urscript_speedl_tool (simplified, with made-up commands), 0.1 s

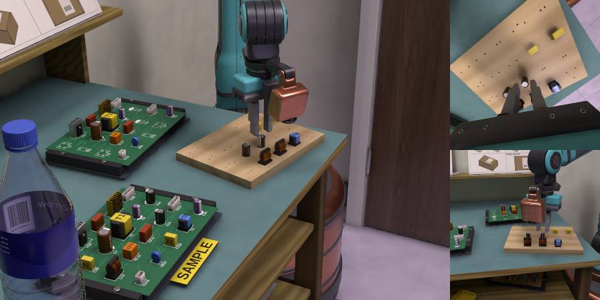R 64 677 1388, -1 100 0, 86 1 50, 22. Camera 1582, -1 46 89, 100 2 0

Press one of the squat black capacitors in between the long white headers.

speedl(in_tool([0.000, 0.000, 0.000, 0.00, 0.00, 0.00]), a=5)
rq_move(204)
